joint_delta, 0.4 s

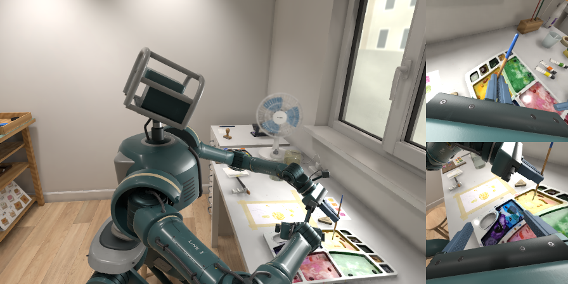R joints 83 50 -94 106 -62 30 -42, 480 -41 101, 18 83 -53, 98 -22 0, 110. L joints 62 29 -62 91 -136 53 26, 632 43 98, 68 -44 -59, -54 -84 0, 4. Torso joints 259. Base. Camera 222 -799 675, -3 94 -34, 100 4 2

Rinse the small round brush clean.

L509501505502509507497496 B500500500
